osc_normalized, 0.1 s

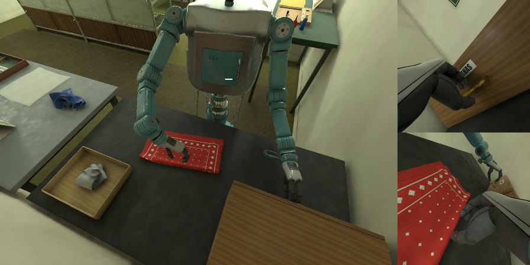R 589 -120 58, 13 3 -99, -1 100 3, 41, tips 15 19 125, 21 74 126, 4 75 125. L 684 354 85, 76 10 -64, -64 -9 -77, 31, tips 15 -24 125, 21 -70 126, 4 -70 126. Base. Camera 958 58 781, -59 -13 -80, -21 98 0

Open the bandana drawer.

[0.000, 0.000, 0.000, 0.000, 0.000, 0.000, 0.16, 0.000, 0.000, 0.000, 0.000, 0.000, 0.000, 0.000, 0.000, 0.000, 0.040, 0.005, -0.032, 0.000, 0.000, 0.000, 0.35, 0.000, 0.000, 0.000, 0.000, 0.000, 0.000, 0.000, 0.000, 0.000, 0.000, 0.000, 0.000]
